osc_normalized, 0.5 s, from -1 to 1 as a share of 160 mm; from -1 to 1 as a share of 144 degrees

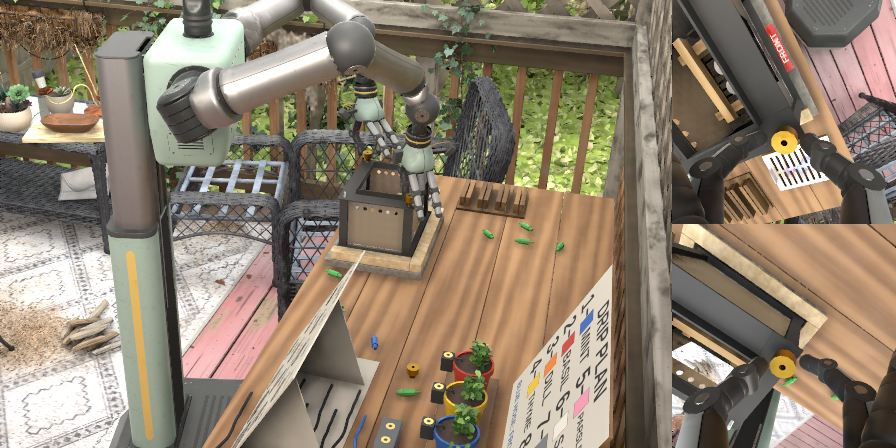R 542 -15 203, -5 14 -99, 39 -91 -15, 30, tips 0 -25 145, 23 102 129, 0 23 147, -23 102 129. L 441 240 203, 6 -15 -99, -66 74 -15, 31, tips 0 25 145, 23 -102 129, 0 -24 146, -23 -103 129. Base. Camera 400 -1872 1113, -2 88 -47, 100 3 2

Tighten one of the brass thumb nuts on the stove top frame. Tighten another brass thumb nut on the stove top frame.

[0.000, 0.006, -0.016, 0.018, -0.044, 0.301, 0.67, 0.000, 0.040, -0.006, 0.000, 0.000, 0.000, 0.000, -0.040, -0.009, 0.000, 0.000, 0.000, 0.002, 0.003, -0.016, -0.017, 0.046, 0.302, 0.67, 0.000, -0.034, 0.001, 0.000, 0.000, 0.000, 0.000, 0.034, 0.000, 0.000, 0.000, 0.000, 0.000, 0.000, 0.000]
